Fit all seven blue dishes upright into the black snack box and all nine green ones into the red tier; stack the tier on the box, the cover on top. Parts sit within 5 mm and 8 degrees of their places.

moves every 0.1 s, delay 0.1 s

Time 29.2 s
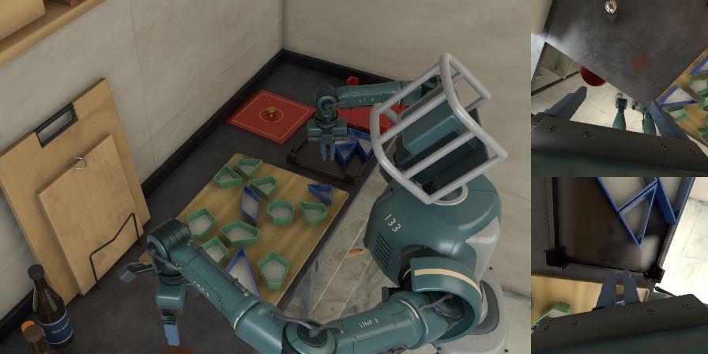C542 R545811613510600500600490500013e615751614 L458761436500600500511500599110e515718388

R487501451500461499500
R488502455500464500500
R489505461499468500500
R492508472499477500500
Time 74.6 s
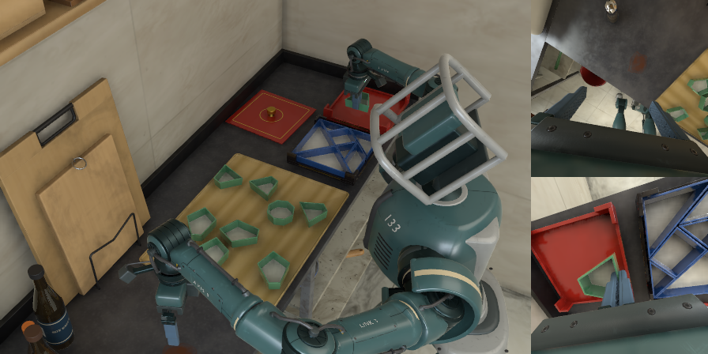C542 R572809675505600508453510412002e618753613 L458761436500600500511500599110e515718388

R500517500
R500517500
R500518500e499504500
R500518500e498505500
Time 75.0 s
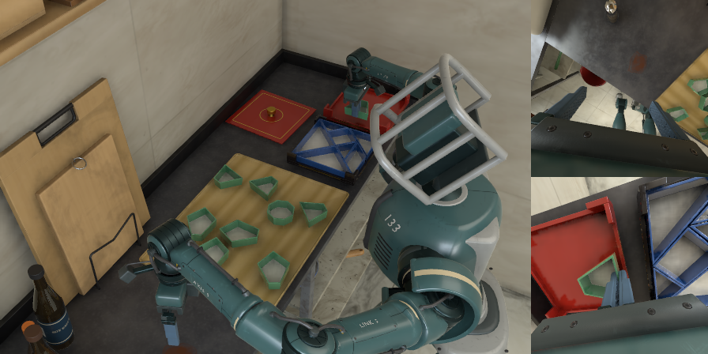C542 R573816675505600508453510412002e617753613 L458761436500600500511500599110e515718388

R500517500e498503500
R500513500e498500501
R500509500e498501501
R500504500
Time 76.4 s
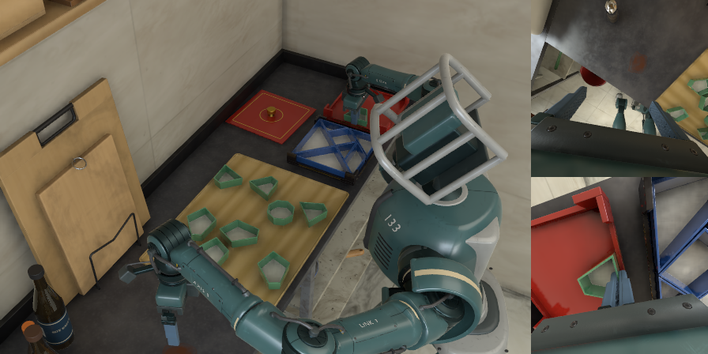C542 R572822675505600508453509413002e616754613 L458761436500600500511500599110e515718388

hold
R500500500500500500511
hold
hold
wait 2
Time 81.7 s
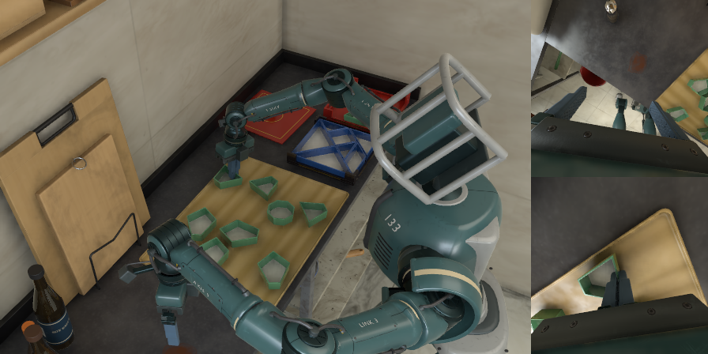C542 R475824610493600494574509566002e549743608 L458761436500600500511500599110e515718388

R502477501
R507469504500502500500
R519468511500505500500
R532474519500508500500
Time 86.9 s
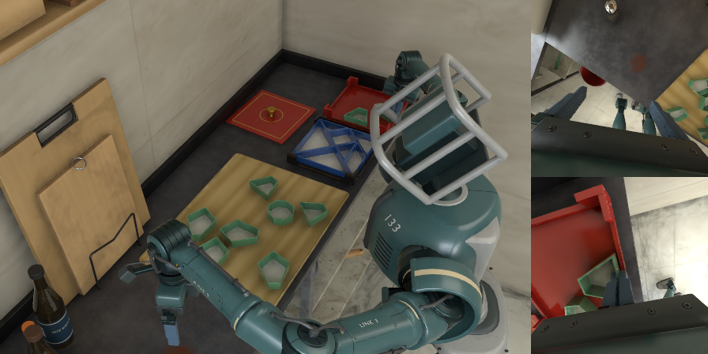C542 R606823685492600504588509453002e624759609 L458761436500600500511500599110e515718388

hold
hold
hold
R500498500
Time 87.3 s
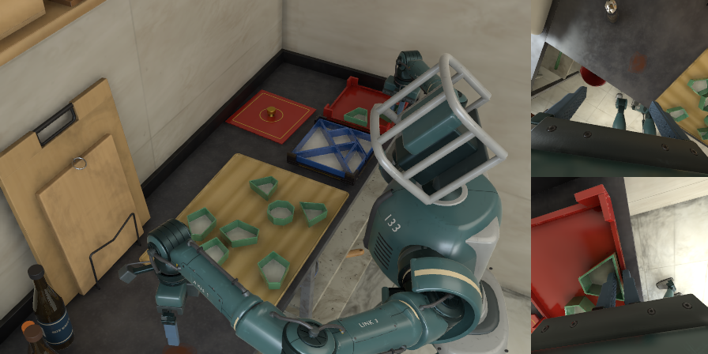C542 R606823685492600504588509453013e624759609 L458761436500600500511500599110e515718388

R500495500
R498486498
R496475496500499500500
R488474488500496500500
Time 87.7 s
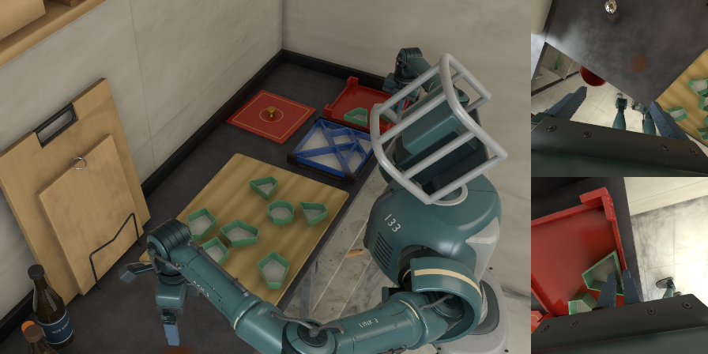C542 R606816684492600504588509453013e626756608 L458761436500600500511500599110e515718388

R476483477500493500500
R466492468500490501500e518504488
R460497463500488501500e514508489
R457499460500487500500e510507491
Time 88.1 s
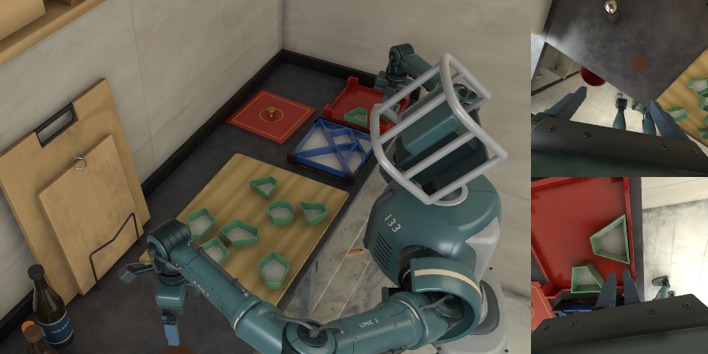C542 R595811673491600504593510464013e632756605 L458761436500600500511500599110e515718388

R456501458499487500500
R455501458499487500500
R455501458499486501500e497502502
R455501458499486501500e494502504
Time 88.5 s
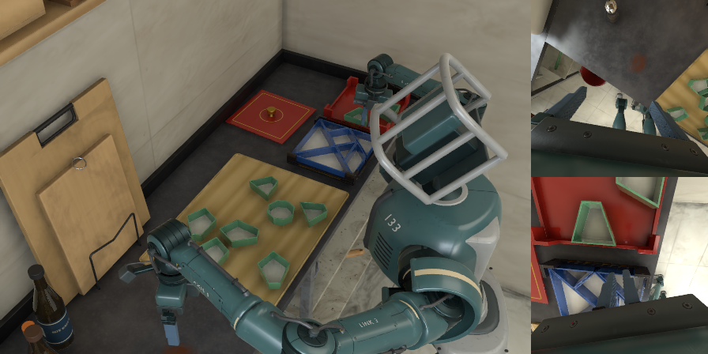C542 R576811655491600502598509482013e635757602 L458761436500600500511500599110e515718388

R456500459499487500500e491499507
R455500458500487500500e487497510
R456500458500487501500e483497512
R456500459499487501500e479495514
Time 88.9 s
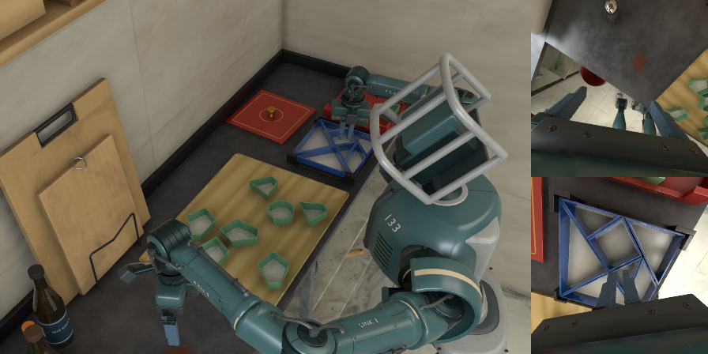C542 R555811635490600500599510505013e629757606 L458761436500600500511500599110e515718388

R456500459499487500500e472493517
R456500459500486500500e467490518
R457500459500486500500e465489517
R456500458499487501500e460488516
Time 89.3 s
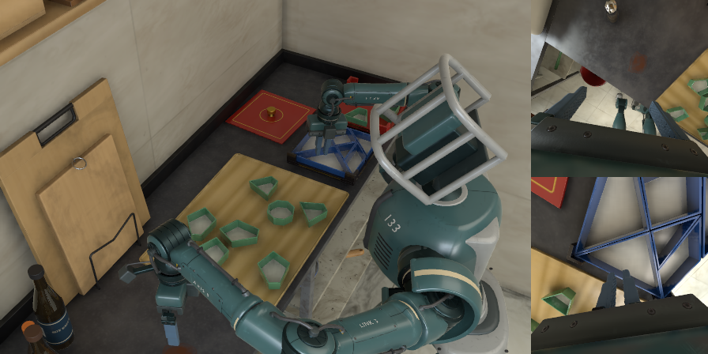C542 R536811617491600498596509525013e616753614 L458761436500600500511500599110e515718388

R456500458499487501500
R456500458500487500500
R457500458500487500500
R457500458499487501500
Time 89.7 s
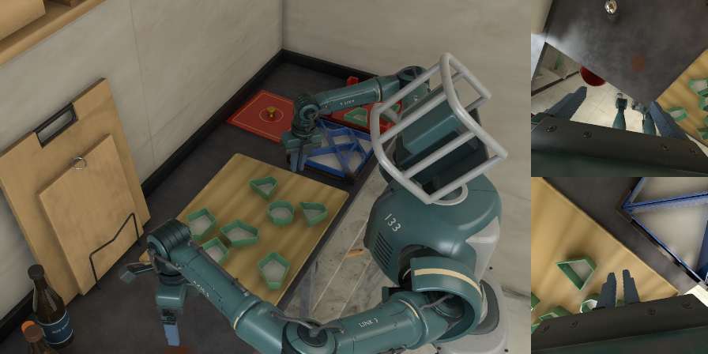C542 R520811601492600497591509541013e600747618 L458761436500600500511500599110e515718388

R457500459499487501500
R457500459500487500500
R457500459500487500500
R465500466499489501500
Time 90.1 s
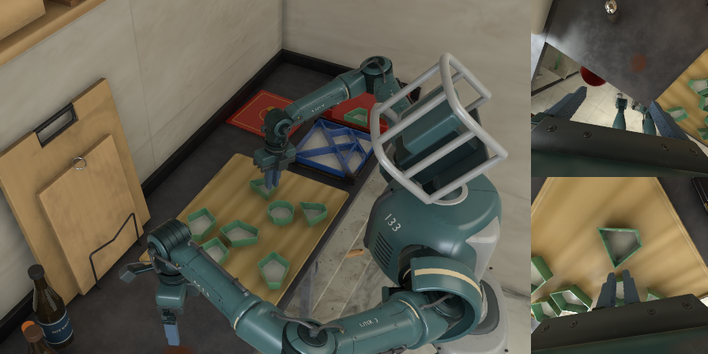C542 R501811583493600495581509558013e574739618 L458761436500600500511500599110e515718388

R474499475499492501500
R485499486500495500500e480495492
R493499494e491496496
R498500499e500498500
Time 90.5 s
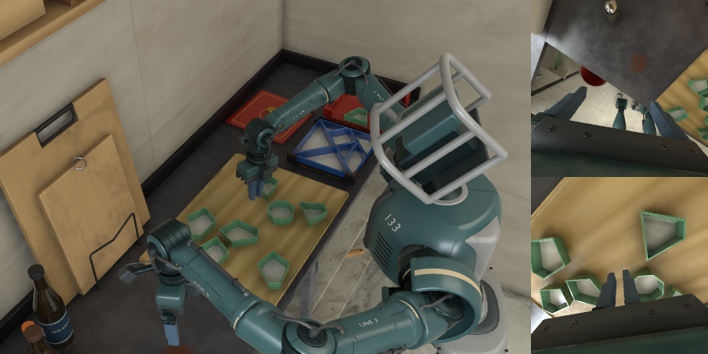C542 R491811574493600494575509566013e558736612 L458761436500600500511500599110e515718388

Re500500500
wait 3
B499498500
B497492500
B494485500
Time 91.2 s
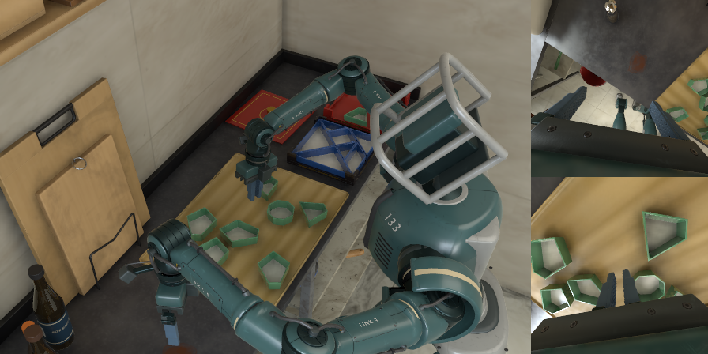C542 R491811574493600494575509566013e558736613 L459761436500600500511500599110e515718388

B491477500
B489472500
B488469500
B488468500
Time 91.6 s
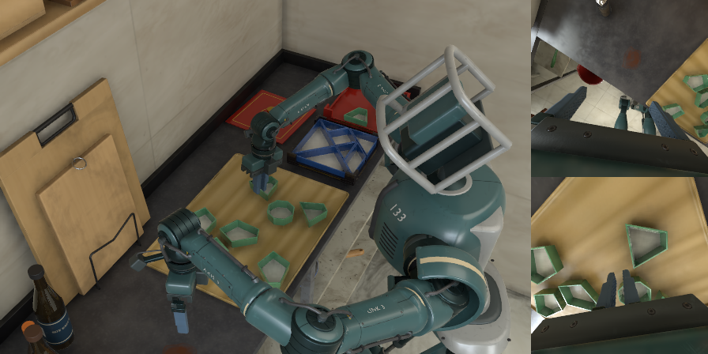C542 R497811584493600494575509566013e564736624 L464761446500600500511500599110e521718400

B488468500
B489471500
B491476500
B493482500
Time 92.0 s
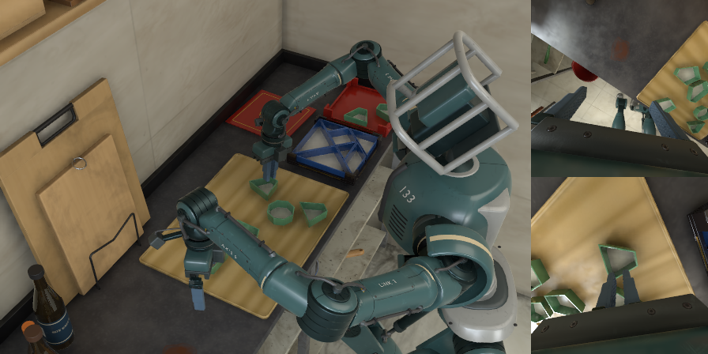C542 R503811597493600494575510566013e570736636 L470761459500600500511500599110e527718412

B495489500
hold
hold
hold
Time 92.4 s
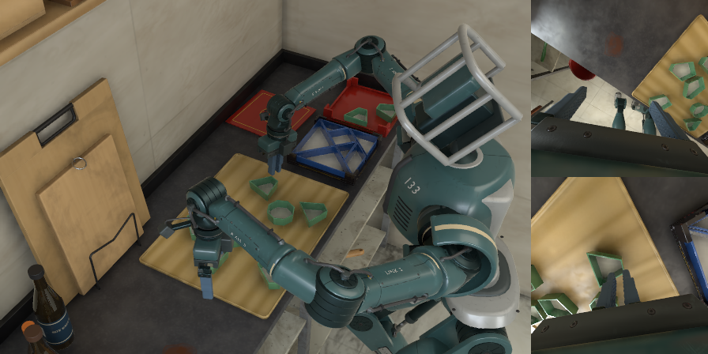C542 R505811601493600494575510566013e572736639 L473761463500600500511500599110e529718415

hold
hold
R500505501
R500512502499500499500
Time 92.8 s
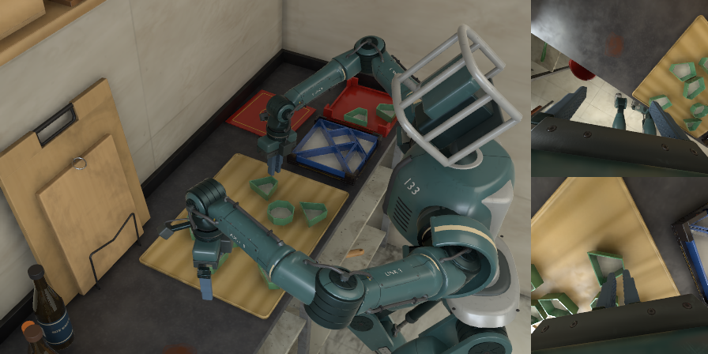C542 R505811600493600494575509566013e572736639 L472761463500600500511500599110e529718414

R501521502
R500527501
R500523500
R500515500
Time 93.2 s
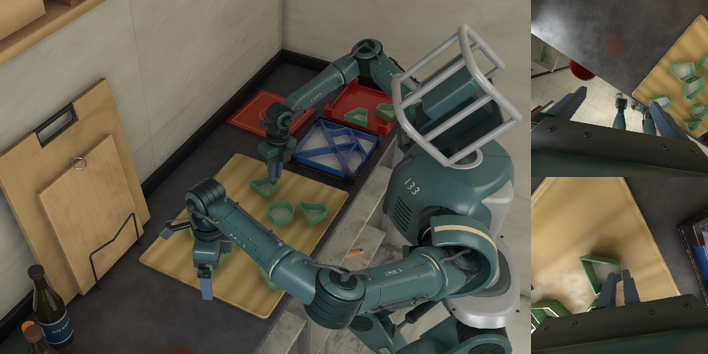C542 R505821601494600493575509566013e570740638 L472761463500600500511500599110e529718414

R500507500
hold
hold
R500500500500500500487
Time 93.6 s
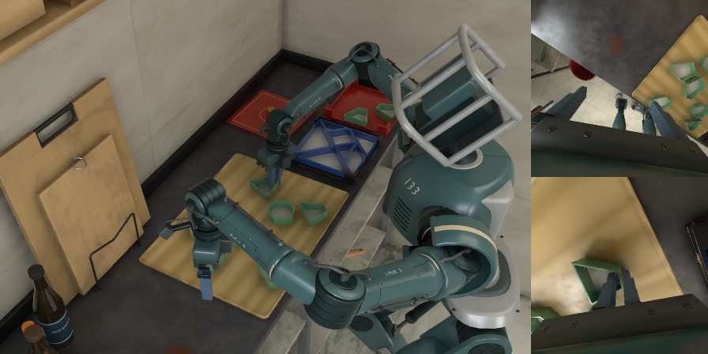C542 R505823601494600493575509566013e569740638 L472761463500600500511500599110e529718414

hold
hold
hold
hold
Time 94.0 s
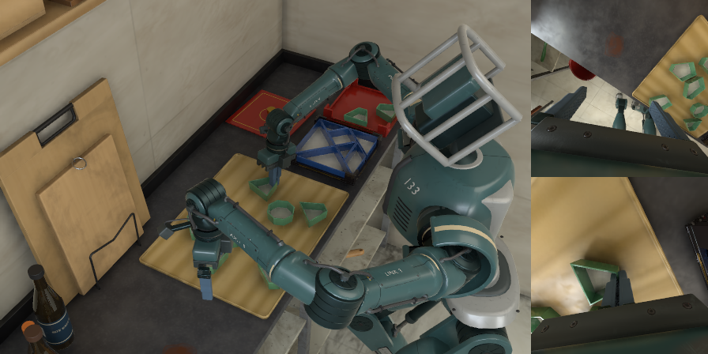C542 R505823601494600493575509566002e569740638 L472761463500600500511500599110e529718414

hold
R500495500
R501489500
R501478502
R503469505500502500500
R511469516500506500500
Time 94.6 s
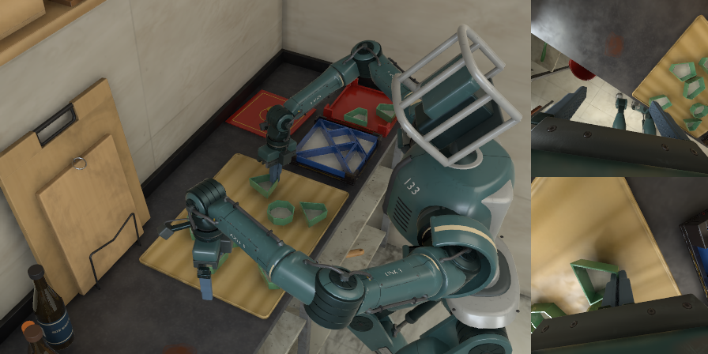C542 R506817602494600493575509566002e572738640 L472761463500600500511500599110e529718414

R519475528500510500500
R527484539500513500500
R532493546500516500500
R534499549500517500500
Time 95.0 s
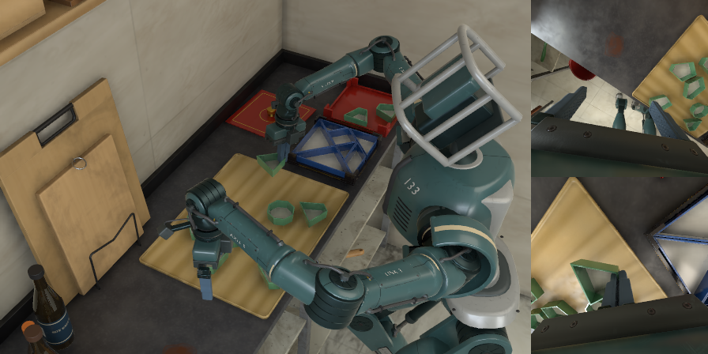C542 R513808612493600494583509555002e585738644 L472761463500600500511500599110e529718414

R534500549501517500500
R534500550501517500500
R534500549500517500500
R535500550500518500500e538515494
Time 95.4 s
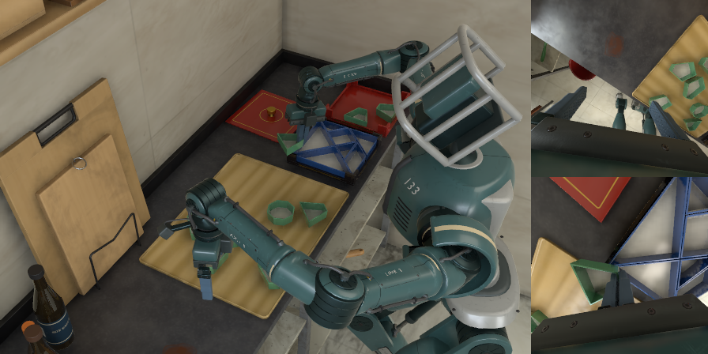C542 R530807636491600496595510529002e611745645 L472761463500600500511500599110e529718414

R535500550501518500500e534516493
R534500549501517500500
R534500549500517499500
R535500550500517499500
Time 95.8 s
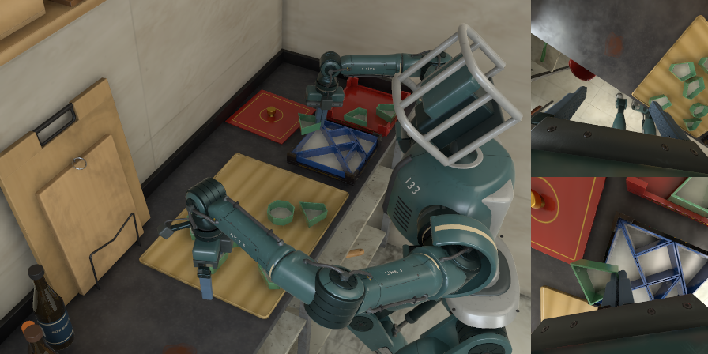C542 R545808658490600499599510503002e624751642 L472761463500600500511500599110e529717414

R534499549501517500500
R534499550501517500500e512507495
R534500549501517500500e507506497
R533500549501517500500e502503499
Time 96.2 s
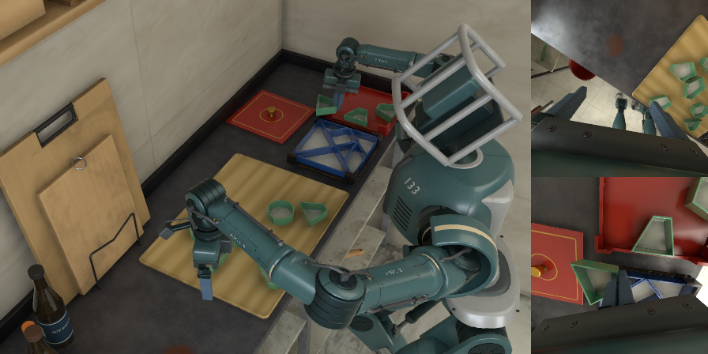C542 R559808679491600501597509478002e629753640 L472761463500600500511500599110e529718414

R533500547501517500500
R528502540501514500500
R521506531501510500500
R511508518501506500500
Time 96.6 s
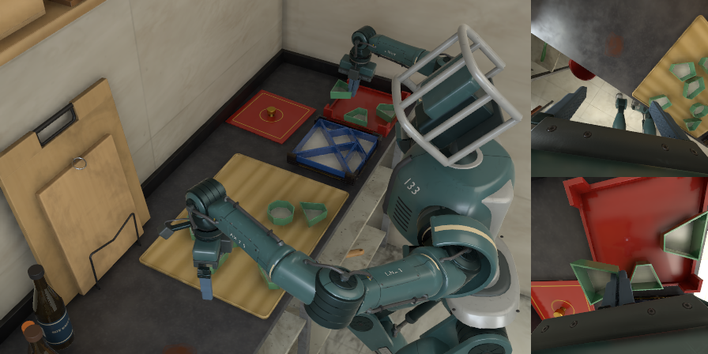C542 R572808696491600503590509458002e629753641 L472761463500600500511500599110e529717414

R504509507
R500506502
R499503500
hold
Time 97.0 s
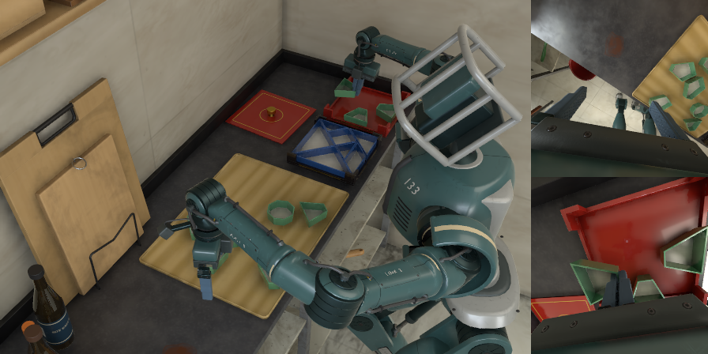C542 R575812701491600505588510453002e627752641 L472761463500600500511500599110e529718414

R500500500
hold
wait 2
R502503501500501500500
R504507503499502500500
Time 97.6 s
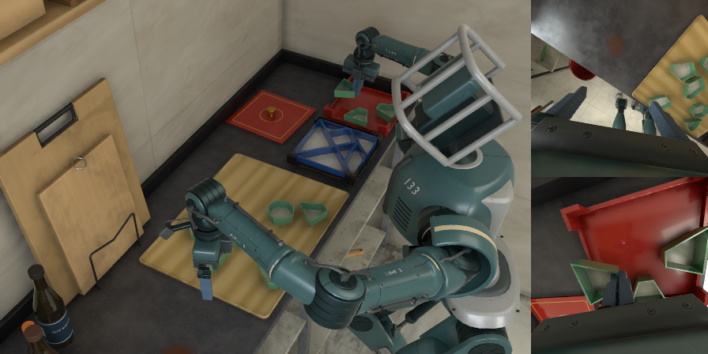C542 R574812701491600505588510453002e627752641 L472761463500600500511500599110e529718414

R503511503
R500514501e498503500
R500517500e498504500
R500516500e498504500
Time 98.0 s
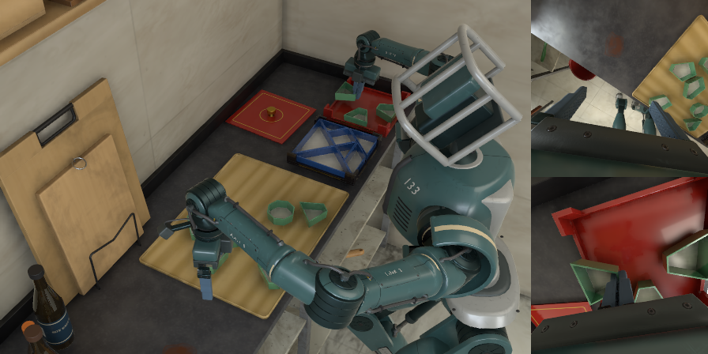C542 R575818702492600504587509452002e626753642 L472761463500600500511500599110e529717414

R500512500e498500501
R500508500e498501501
R500504500e499501500
hold
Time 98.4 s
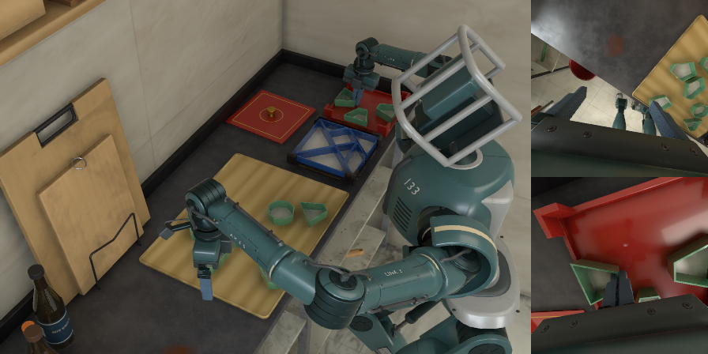C542 R576822702492600504587509452002e625753642 L472761463500600500511500599110e529718414

hold
hold
R500500500500500500511
hold
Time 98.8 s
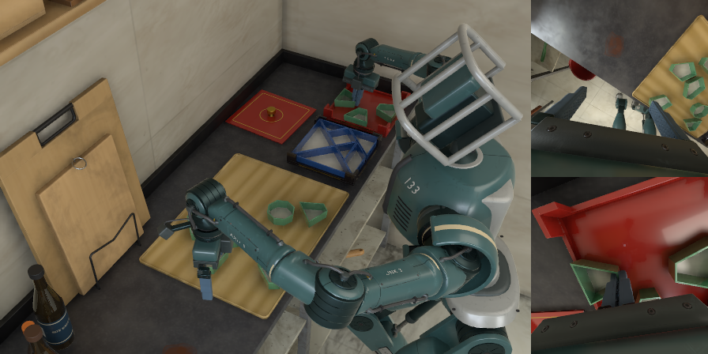C542 R575823702491600504587509452002e625753642 L472761463500600500511500599110e529717414

hold
hold
R500499500
R500495500
R500489499
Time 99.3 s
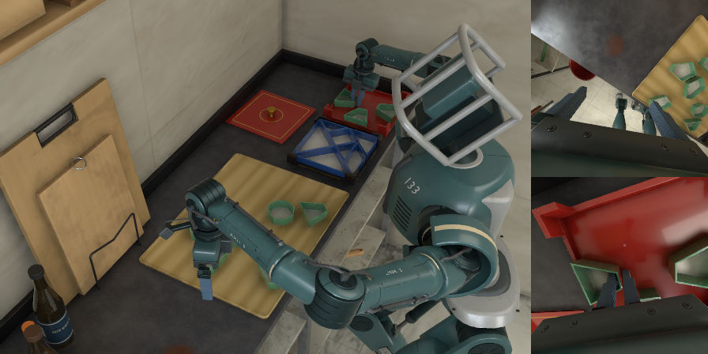C542 R575823702491600504587509452013e625753642 L472761463500600500511500599110e529717414

R498479497500498500500
R496473492500495499500
R489478479500487499500
R483487466499479499500
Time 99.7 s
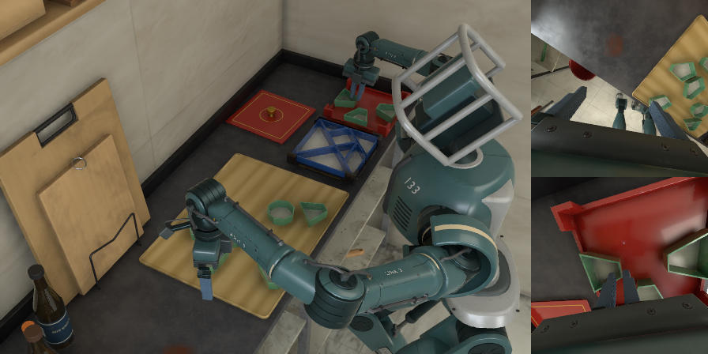C542 R575814700492600504589509455013e627752641 L472761463500600500511500599110e529717414

R477495456499472498500e507505497
R474499449499468498500
R472500446499466498500
R472501446500465498500
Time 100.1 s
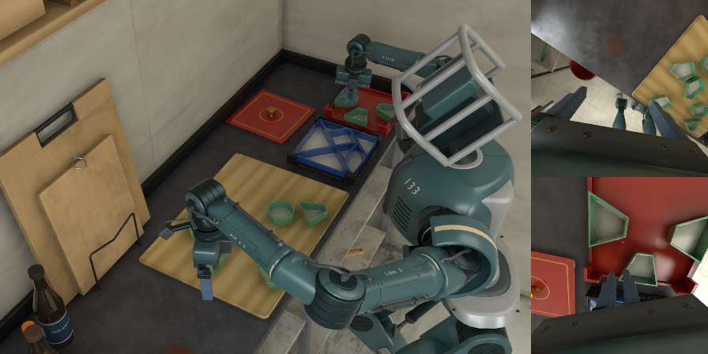C542 R565811682493600500599507492013e631754640 L472761463500600500511500599110e529718414

R471501446500465498500e491496504
R472501447500466498500e487498505
R472500446500466498500e481494507
R472500446500465499500e476490508
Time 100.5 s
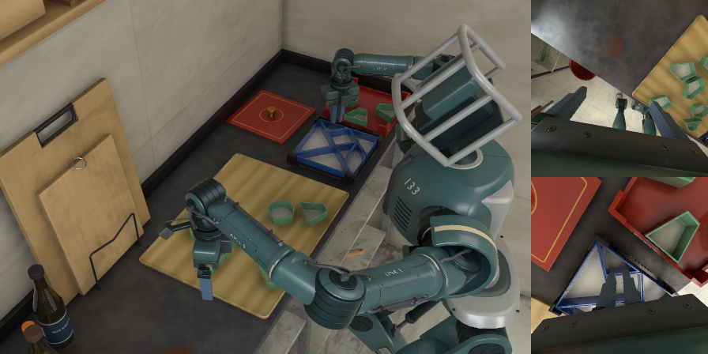C542 R552811656497600499587503548013e625751642 L472761463500600500511500599110e529718415

R472501447500465499500e472490508
R472501448500466499500e466489508
R471500447501466499500
R471500446501466499500
